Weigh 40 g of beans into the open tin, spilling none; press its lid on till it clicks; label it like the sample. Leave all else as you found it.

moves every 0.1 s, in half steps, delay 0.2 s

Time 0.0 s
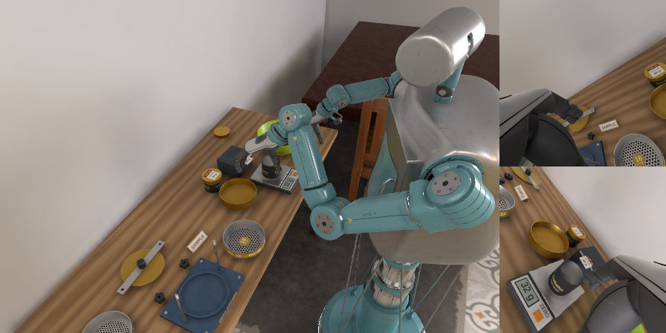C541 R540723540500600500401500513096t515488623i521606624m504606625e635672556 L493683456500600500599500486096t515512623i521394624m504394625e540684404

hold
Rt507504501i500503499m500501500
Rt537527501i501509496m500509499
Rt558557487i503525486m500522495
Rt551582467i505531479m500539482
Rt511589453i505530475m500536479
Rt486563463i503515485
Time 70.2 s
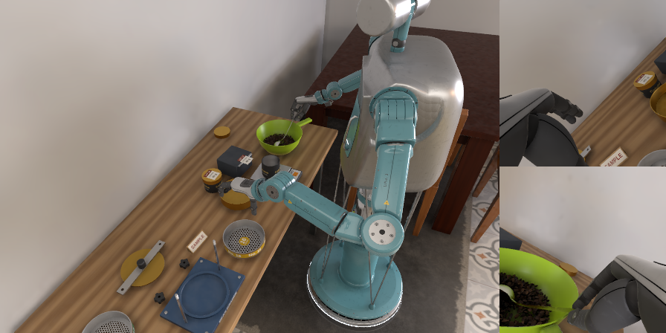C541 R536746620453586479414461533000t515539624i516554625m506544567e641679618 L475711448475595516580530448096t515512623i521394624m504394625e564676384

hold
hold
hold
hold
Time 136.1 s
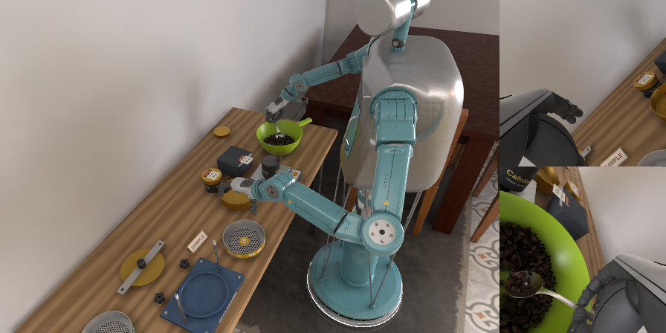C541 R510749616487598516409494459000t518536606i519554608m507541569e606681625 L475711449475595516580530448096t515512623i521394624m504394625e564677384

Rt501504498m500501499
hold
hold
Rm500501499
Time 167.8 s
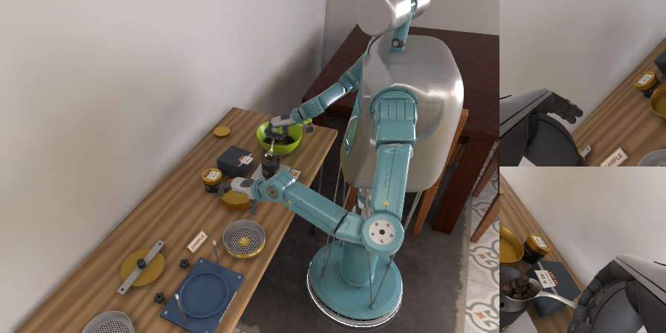C541 R507734562465593512407464502000t518537606i519555609m506534592e597696610 L475711448475595516580530448096t515512623i521394624m504394625e564677384

R503486452568490510500
R506490449569490512500m500501502
R509494444571490514500
R512500439574490515500
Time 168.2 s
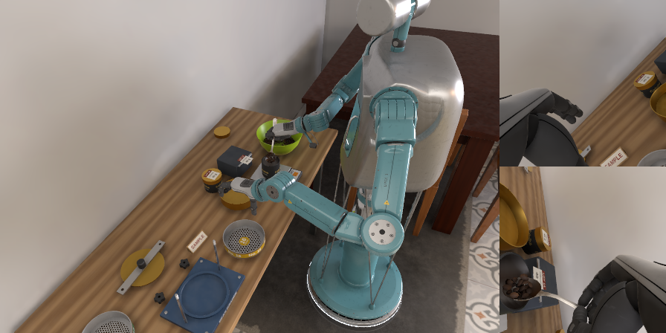C541 R507729555457573553410464476000t518537606i519555609m506534592e588701598 L475711448475595516580530448096t515512623i521394624m504394625e564676384

R514506439575488519500m500500501e474512434
R515514443573488519500m500500501e477508440
R517520451566490519500e486508444
R515520461553492516500e493506452
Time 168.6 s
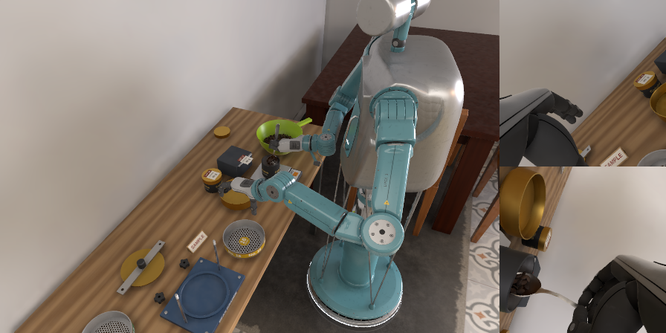C541 R509728542445524580417476450000t518537606i519555609m506534594e580705580 L475711448475595516580530448096t515512623i521394624m504394625e564676384

R512516472540494511500
R505510486522496505500
R501506496
R500502498500500500500
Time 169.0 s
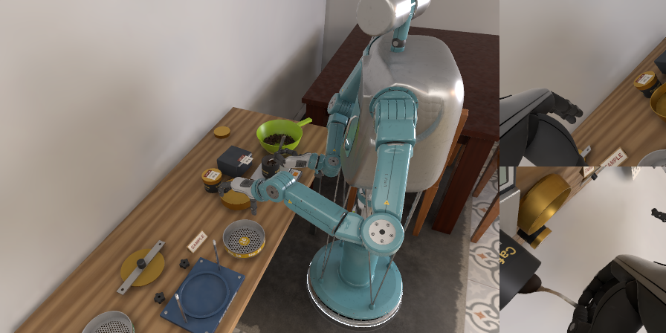C541 R511730534440488579422489439000t518537606i519555609m506534594e579706572 L475711448475595516580530448096t515512623i521394624m504394625e564676384

hold
hold
R500500502
hold
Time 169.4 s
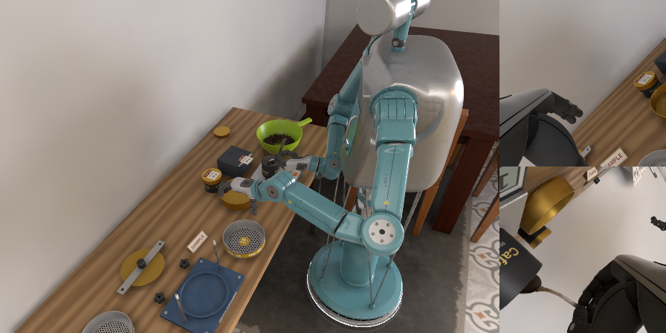C541 R511730533440487579422489439000t518537606i519555609m506534594e579706572 L475711448475595516580530448096t515512623i521394624m504394625e564676384

R499496504493502498500
R490478525462506489500
R482458552427510479500
R478456569410512477500
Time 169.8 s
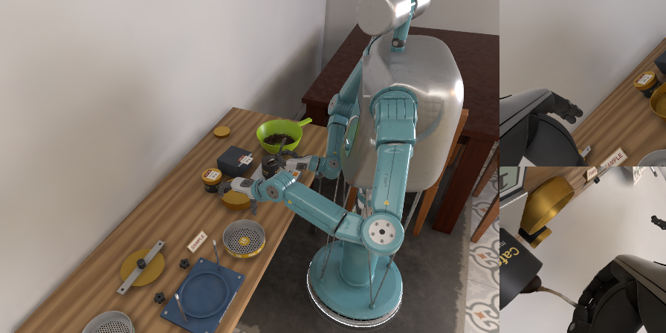C541 R511730534441492580421487440000t518537606i519555609m506534594e580706575 L475711448475595516580530448096t515512623i521394624m504394625e564676384

R479466575408514477500e516482583
R483478574407514479500e525478585
R488486569412512484500e532476581
R496494542444508491500
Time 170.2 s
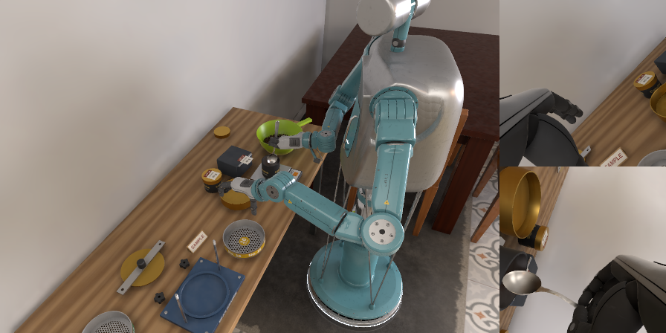C541 R507724549452553570413468463000t518537606i519555609m506534594e584702593 L475711449475595516580530448096t515512623i521394624m504394625e564676384

R499498515
hold
hold
hold
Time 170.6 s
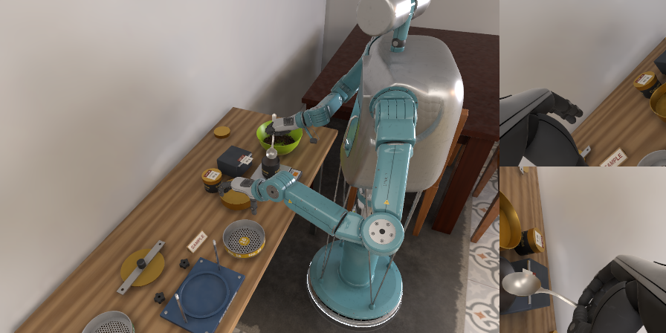C541 R507724556458576549409463479000t518537606i519555609m506534594e587700599 L475711449475595516580530448096t515512623i521394624m504394625e564676384

hold
R500502500
hold
hold
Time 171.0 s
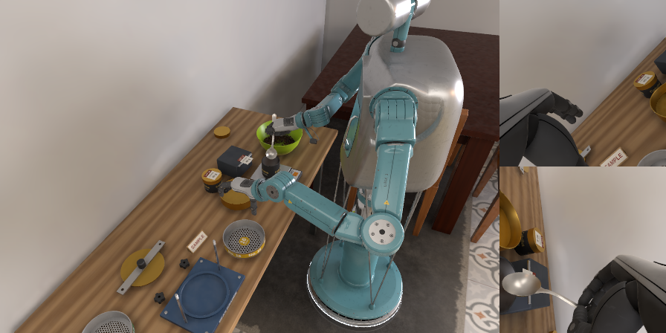C541 R506724556458576550409463479000t518537606i519555609m506534594e587700599 L475711449475595516580530448096t515512623i521394624m504394625e564676384

hold
R501496520493498498500
R503490545488496493500
R505488581481494488500
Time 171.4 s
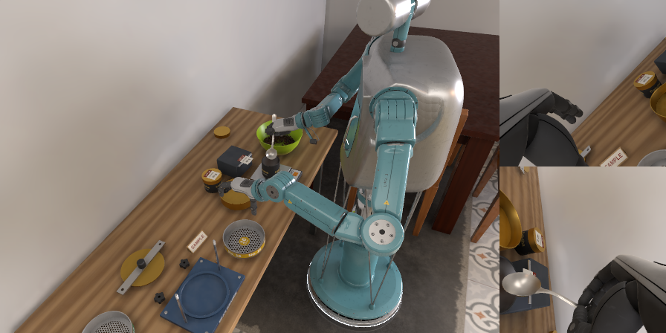C541 R506724557458577549409464479000t518537606i519555609m506534594e588700601 L475711448475595516580530448096t515512623i521394624m504394625e564677384

R508490609476492485500
R510496627474492486500e561398615
R512504633472492486500e564384604
R510512635474492486500e561384582
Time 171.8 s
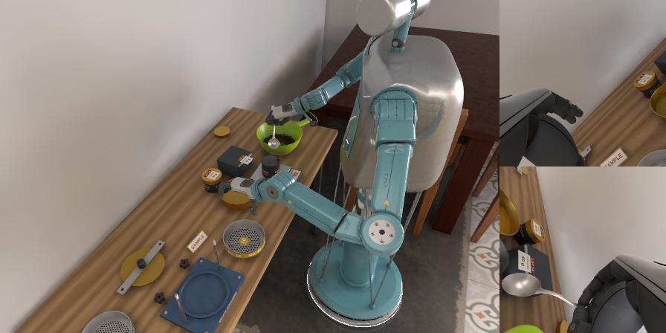C541 R509723578464587533407469480000t518537606i519555609m506534594e598685621 L475711449475595516580530448096t515512623i521394624m504394625e564676384

R510518633474492486500
R510522625474492486500
R508528611474490486500
R504526585479492489500
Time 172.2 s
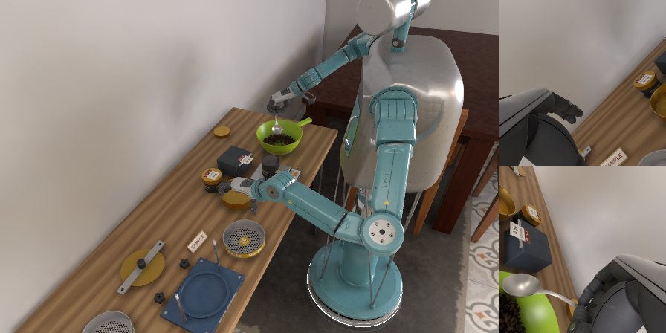C541 R512727605472595513405475480000t518537606i519555609m506534594e609663635 L475711449475595516580530448096t515512623i521394624m504394625e564676384

R502518557484496494500
R501510529491500496500
hold
R502502500
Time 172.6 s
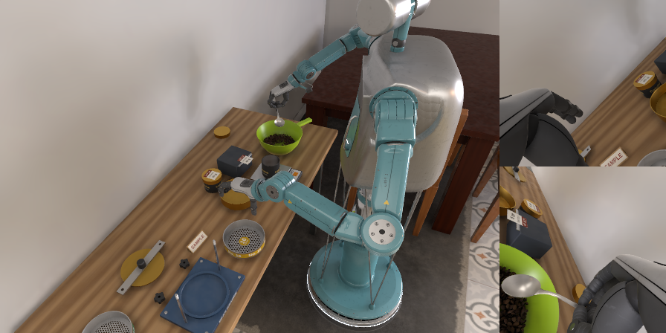C541 R513731618477597501405478479000t518537606i519555609m506534594e609656637 L475711449475595516580530448096t515512623i521394624m504394625e564676384

hold
Ri500498500m500500501
hold
hold
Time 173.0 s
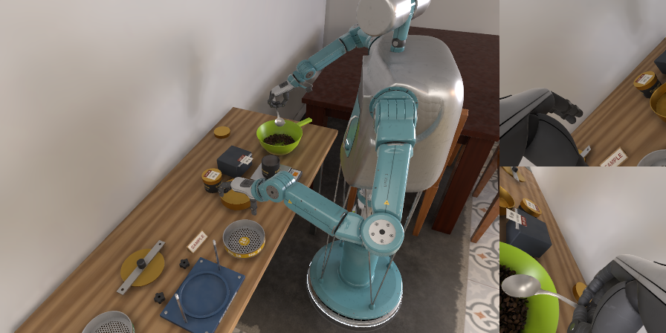C541 R513731619477597501405478479000t518537606i519555609m506534594e609655637 L475711449475595516580530448096t515512623i521394624m504394625e564676384

Rm499500502
hold
hold
hold
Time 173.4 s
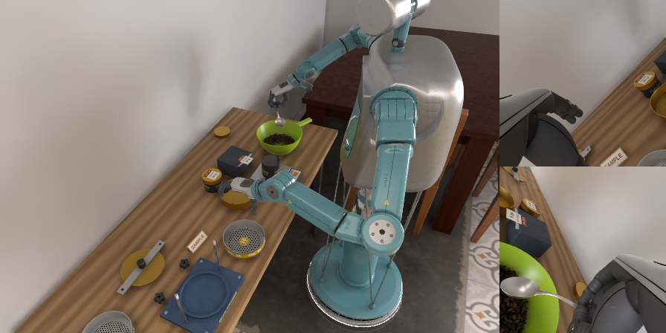C541 R513731618478597501405478479000t518538606i518555610m505534596e609655637 L475711449475595516580530448096t515512623i521394624m504394625e564676384

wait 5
R500498498
hold
hold
hold
R502504500503502503500
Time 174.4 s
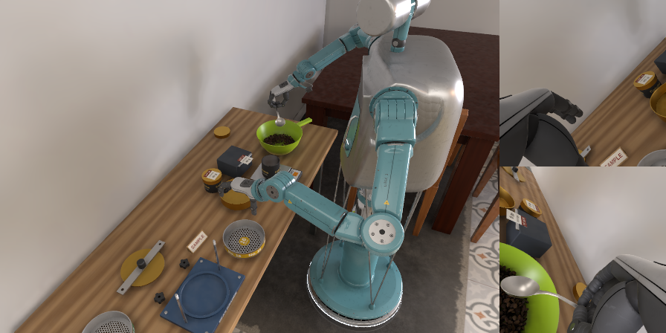C541 R513731618478597501405478479000t518538606i518555610m505534596e609655637 L475711448475595516580530448096t515512623i521394624m504394625e564676384

R505510497503504505500
R510518491506508509500
R511524487510512514500
R513530487514514517500
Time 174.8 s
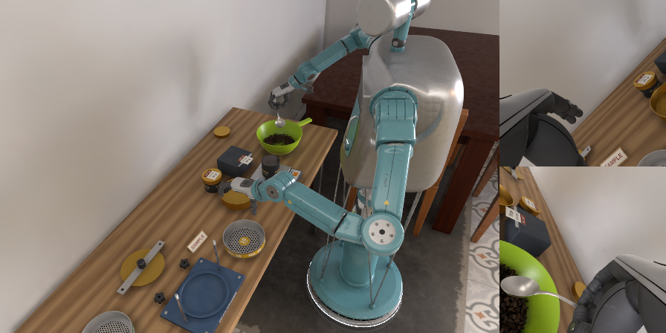C541 R514733617474596504405475481000t518538606i518555610m505534596e611659636 L475711449475595516580530448096t515512623i521394624m504394625e564676384

R513532487514516517500
R514534488514516517500e536570462
R512536489513514513500
R508534490511510510500
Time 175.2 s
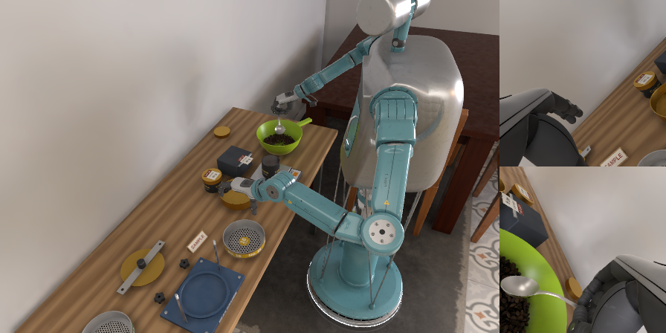C541 R516740615464592517407465489000t518538606i518555610m505534596e619673629 L475711449475595516580530448096t515512623i521394624m504394625e564676384

R504532493507506504500
R501532496
R500532498500500500500
R500532498498500500500
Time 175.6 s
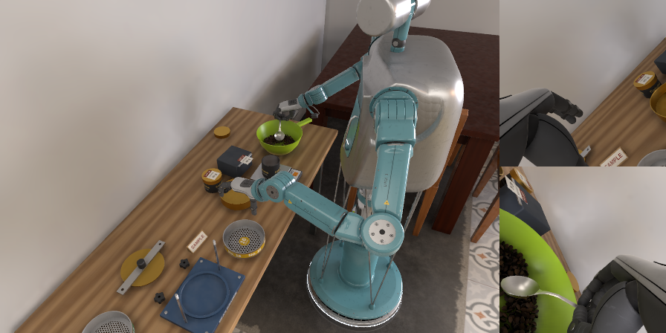C541 R517747614461589524408462492000t518538606i518555610m505534596e622683623 L475711448475595516580530448096t515512623i521394624m504394625e564676384

R500530498496500501500
R500526500
R500522500498500500500
R500518500498500500500
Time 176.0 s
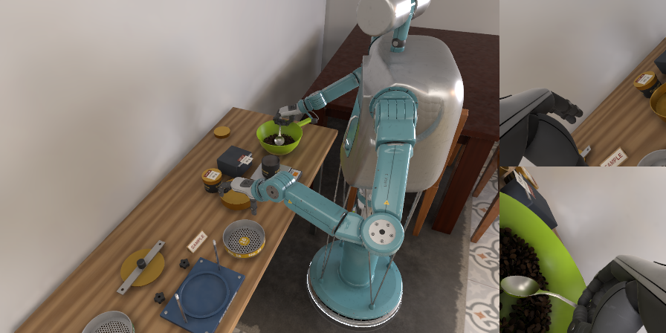C541 R517753613461589522408461493000t518538606i518555610m505534596e622687619 L475711448475595516580530448096t515512623i521394624m504394625e564676384

R500512500498500500500
hold
R502502500
hold
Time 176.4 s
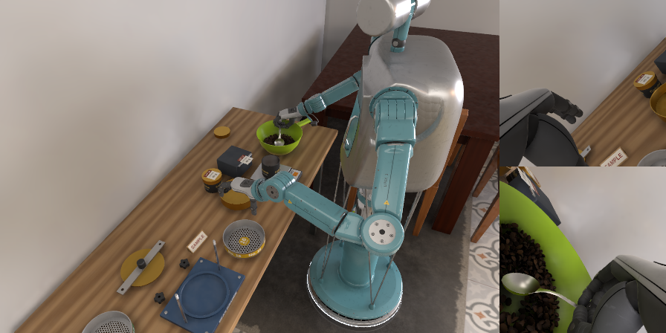C541 R517756613460589521408461493000t518538606i518555610m505534596e622689617 L475711449475595516580530448096t515512623i521394624m504394625e564676384

R500500500
hold
hold
hold
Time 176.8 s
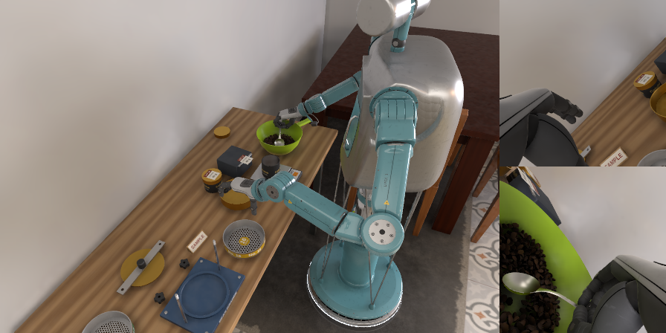C541 R517756613460589521408461493000t518538606i518555610m505534596e622690617 L475711449475595516580530448096t515512623i521394624m504394625e564676384

hold
hold
hold
hold
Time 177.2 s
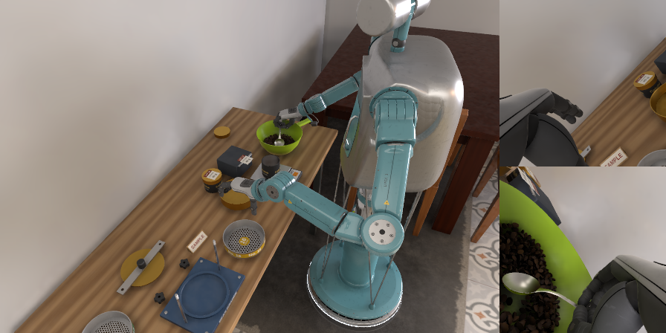C541 R517756613460589521408461493000t518538606i518555610m505534596e622690617 L475711449475595516580530448096t515512623i521394624m504394625e564676384

hold
hold
hold
hold
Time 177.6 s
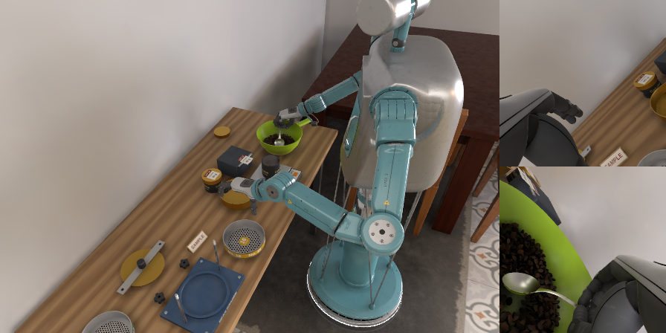C541 R517756613460589521408461493000t518538606i518555610m505534596e622690617 L475711449475595516580530448096t515512623i521394624m504394625e564676384

hold
hold
hold
hold
hold
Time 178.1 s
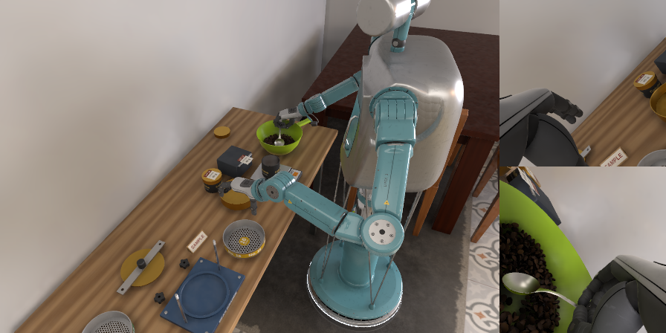C541 R517756613460589521408461493000t518538606i518555610m505534596e622690617 L475711449475595516580530448096t515512623i521394624m504394625e564676384

hold
hold
hold
hold
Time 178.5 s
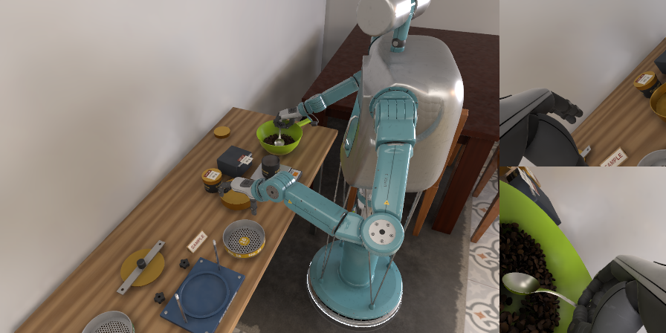C541 R517756613460589521408461493000t518538606i518555610m505534596e622690617 L475711449475595516580530448096t515512623i521394624m504394625e564676384

hold
hold
hold
hold
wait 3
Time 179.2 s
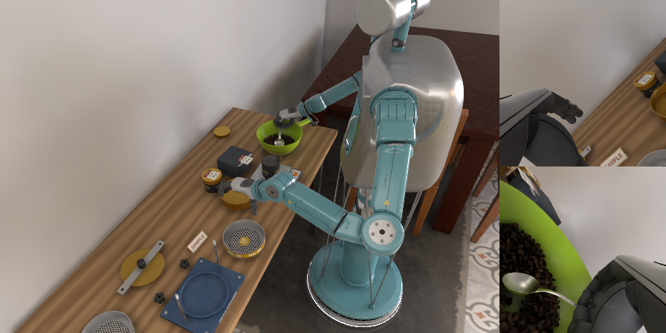C541 R517756613460589521408461493000t518538606i518555610m505534596e622690617 L475711449475595516580530448096t515512623i521394624m504394625e564676384

hold
hold
hold
hold
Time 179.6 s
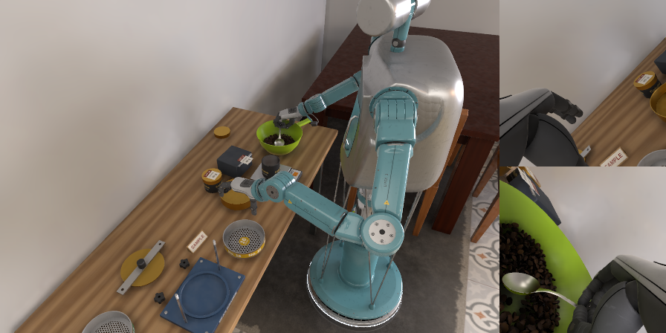C541 R517756613460589521408461493000t518538606i518555610m505534596e622690617 L475711449475595516580530448096t515512623i521394624m504394625e564676384

hold
hold
hold
hold
hold
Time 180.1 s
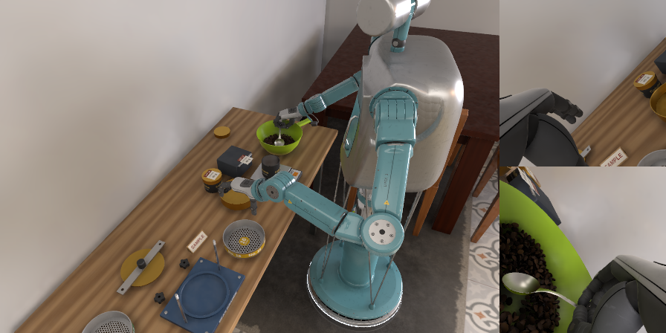C541 R517756613460589521408461493000t518538606i518555610m505534596e622690617 L475711449475595516580530448096t515512623i521394624m504394625e564676384

hold
hold
hold
hold
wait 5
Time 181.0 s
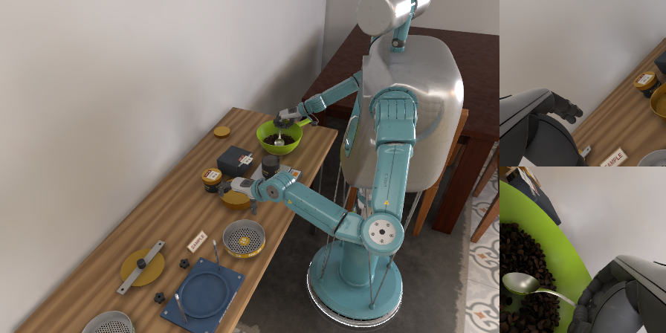C541 R517756613460589521408461493000t518538606i518555610m505534596e622690617 L475711449475595516580530448096t515512623i521394624m504394625e564676384

hold
hold
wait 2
Rt500501500i500499500
Rt500501500i500499500
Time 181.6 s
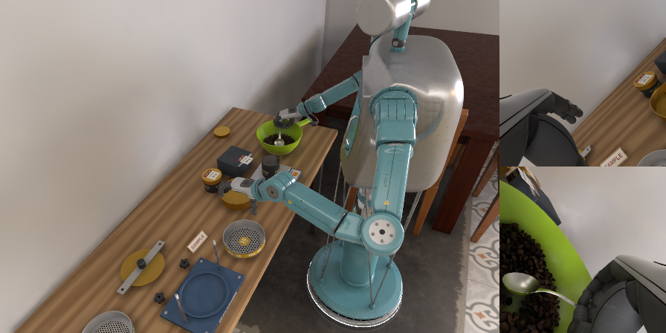C541 R517756613460589521408461493000t518538606i518555610m505534596e622690617 L475711449475595516580530448096t515512623i521394624m504394625e564676384

Rt500499500i500501500
Rt500498500i500502500
Rt500497500i500503500
Rt500495500i499506499m500501496
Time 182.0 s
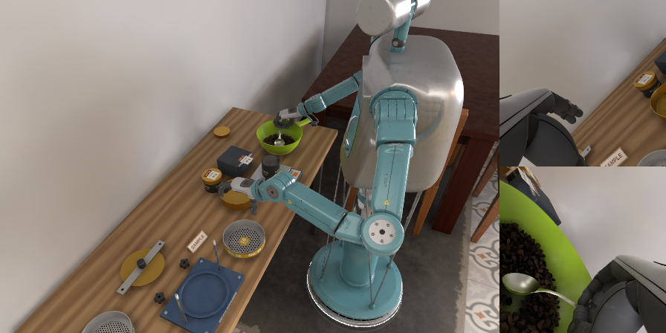C541 R517756613460589521408461493000t518538606i519555610m505534596e622690617 L475711448475595516580530448096t515512623i521394624m504394625e564676384

Rt499490501i498510498m501503490
Ri499509498m501505484
Rt499495501m501506486
Rt500499500m500504493
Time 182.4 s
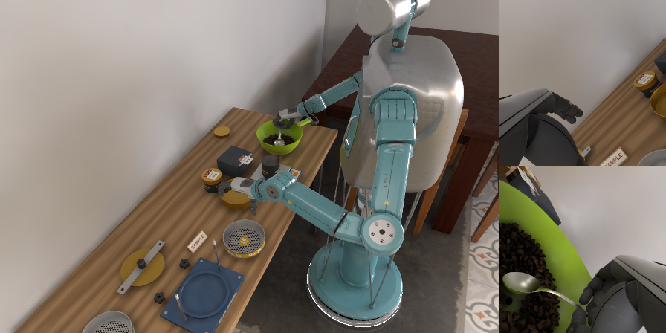C541 R517756613460589521408461493005t518530606i518563609m506536589e622690617 L475711449475595516580530448096t515512623i521394624m504394625e564676384

Rm500504495
Rm500503496
Rm500501499
Rm500501499
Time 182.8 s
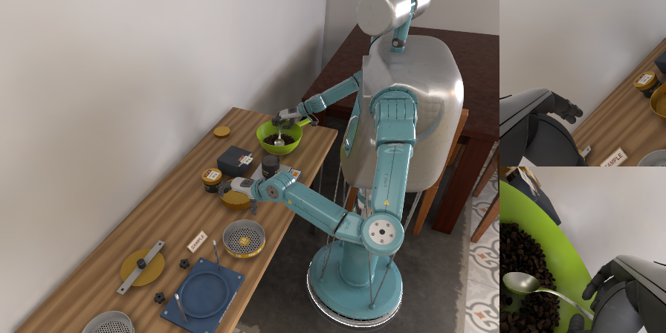C541 R517756613460589521408461493012t518527607i517567608m506541578e622690617 L475711449475595516580530448096t515512623i521394624m504394625e564676384

hold
hold
hold
hold
hold
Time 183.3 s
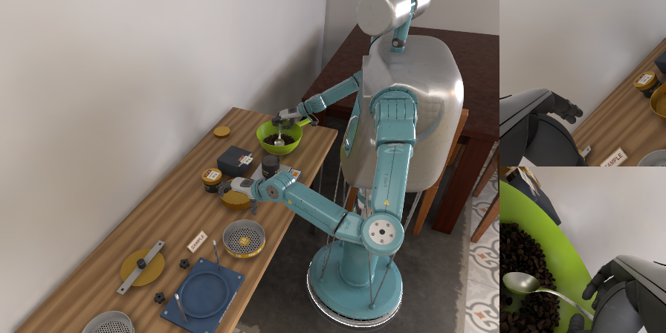C541 R517756613460589521408461493013t518527606i517567608m506543575e622690617 L475711449475595516580530448096t515512623i521394624m504394625e564676384

hold
hold
R498500500501502496500
R498500500502504489500
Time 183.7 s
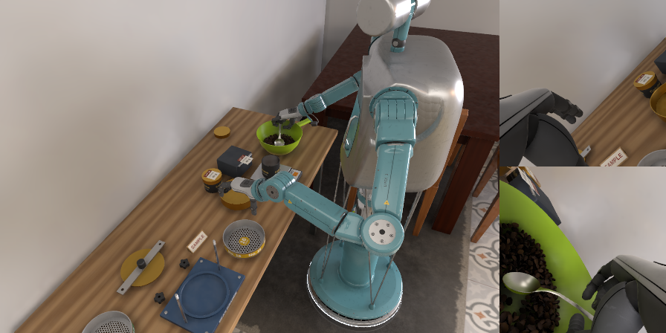C541 R517756613460589521408461493013t518527606i517567608m506543575e622690617 L475711449475595516580530448096t515512623i521394624m504394625e564676384

R496500499504506481500
R494502499504510472500
R494502501505512468500
R496502501506512466500
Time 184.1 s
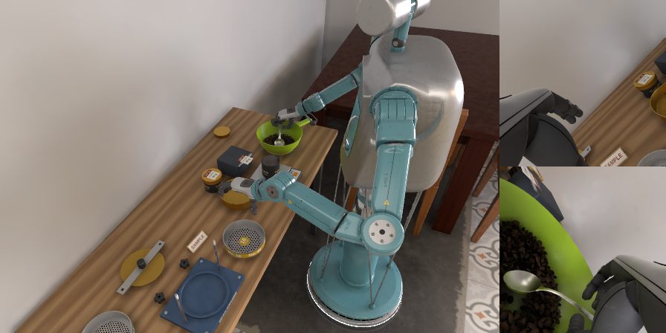C541 R517756613471593524404471496013t518527606i517567608m506543575e615685622 L475711449475595516580530448096t515512623i521394624m504394625e564676384

R496502501506512466500
R496502501505510470500
R496502501505508476500
R498500499503506485500
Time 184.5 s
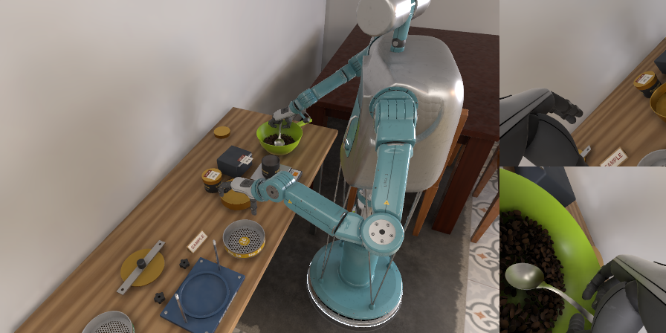C541 R517757614496596529400495505013t518527606i517567608m506543575e605683623 L475711448475595516580530448096t515512623i521394624m504394625e564676384

hold
R500500500500500498500
hold
hold
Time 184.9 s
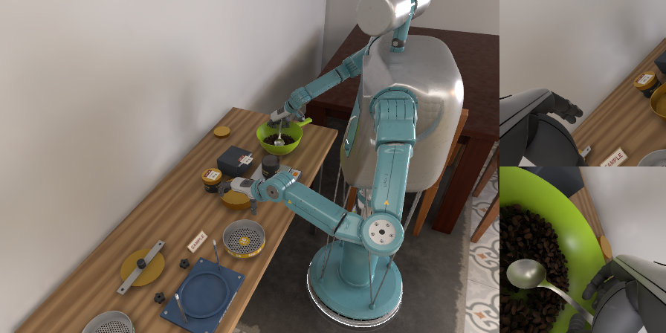C541 R517757614506595530400504508013t518527606i517567608m506543575e602684623 L475711449475595516580530448096t515512623i521394624m504394625e564676384

hold
hold
hold
hold
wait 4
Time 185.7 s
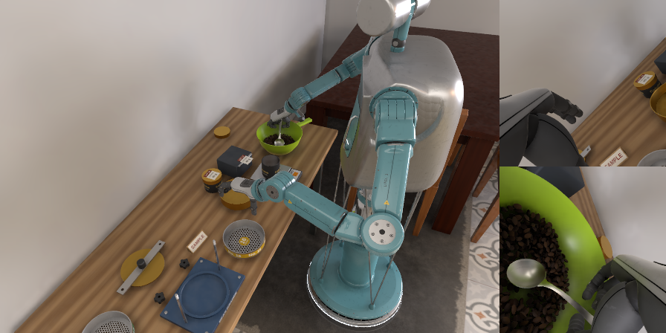C541 R517757614506595530400504508013t518527606i517567608m506543575e602684623 L475711448475595516580530448096t515512623i521394624m504394625e564676384

hold
R500502500t500504500i500495500
Rt500505500
R501502498i501495500
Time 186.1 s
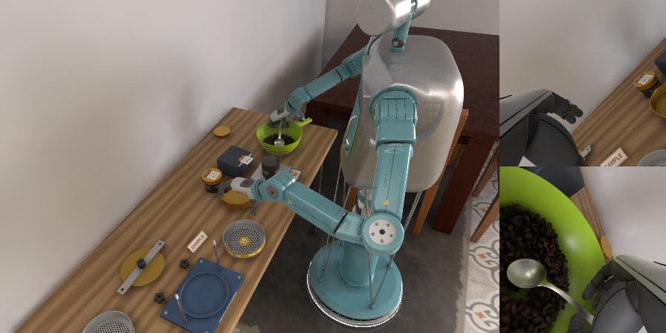C541 R517757614506595530400504508012t518528606i517566608m506543575e602684623 L475711448475595516580530448096t515512623i521394624m504394625e564676384

Ri501495500
Ri501495500
Rt500501500i500495500
Rt500502500i500495500
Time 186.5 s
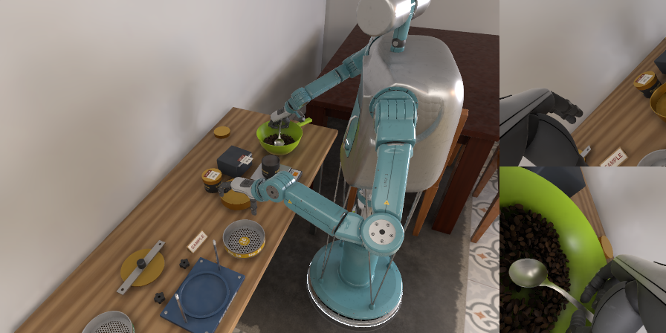C541 R517757614506595530400504508005t518532607i518560608m506543575e602684623 L475711448475595516580530448096t515512623i521394624m504394625e564676384

Rt500503500i500495500
Rt500504500i501495500
Rt500500499i500499499
Rt501502498i501497497m500500498
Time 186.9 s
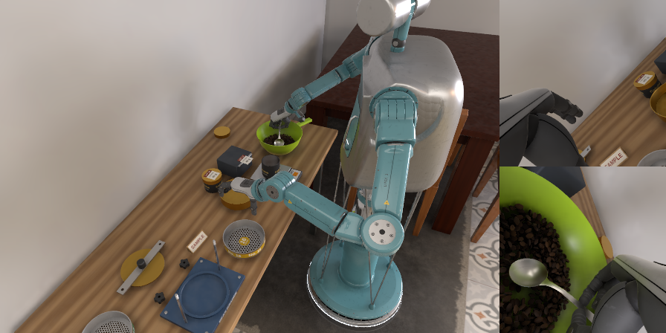C541 R517757614506595530400504508000t518534607i519555609m506543574e602684622 L475711448475595516580530448096t515512623i521394624m504394625e564676384

Rm500500497
Rt500504498i500496498m500500497
Ri500497499m500500497
Rm500500497
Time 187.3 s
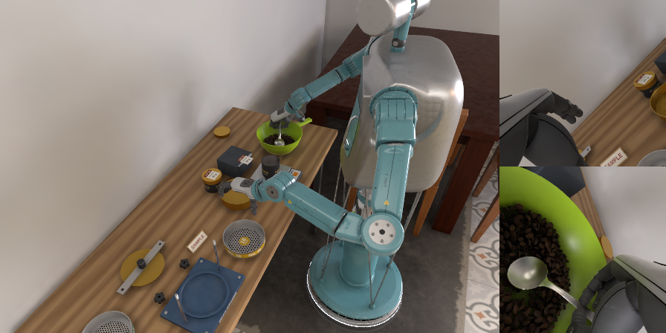C541 R517757614506595530400504508000t518535606i519554607m506543572e602684622 L475711449475595516580530448096t515512623i521394624m504394625e564676384

Ri500498500m500500497
Rt500502500m500500497
Ri500498500m500500497
Rt500503499m500500497
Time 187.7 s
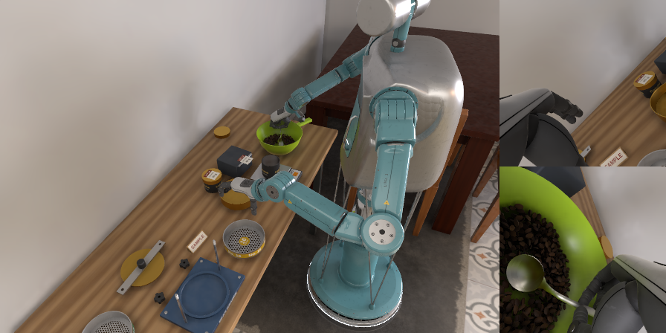C541 R517757614506595530400504508000t518537605i519552607m506543568e602684622 L475711449475595516580530448096t515512623i521394624m504394625e564676384

Rt501503499i501497499m500501498
Rm500501498
Rt501503499
hold
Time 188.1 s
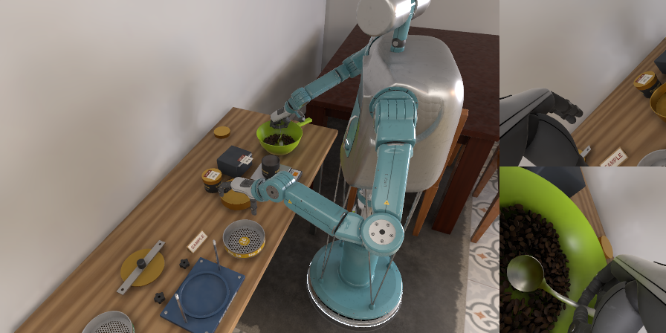C541 R517757614506595530400504508000t518537605i520551607m506544565e602684622 L475711449475595516580530448096t515512623i521394624m504394625e564676384

hold
hold
hold
hold
